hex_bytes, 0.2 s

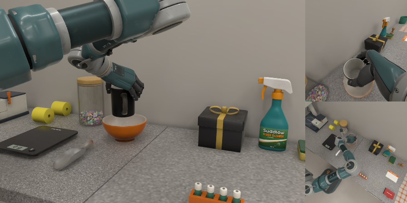R -97 194 947, -9 73 68, 99 1 13, 71, tips 15 5 125, 21 91 126, 4 92 125, -13 87 122, -27 89 109. Camera 364, 0 24 97, 100 -1 0

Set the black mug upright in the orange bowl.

7888208BE81D7E9819696800800800800800800800800800800800800800800800
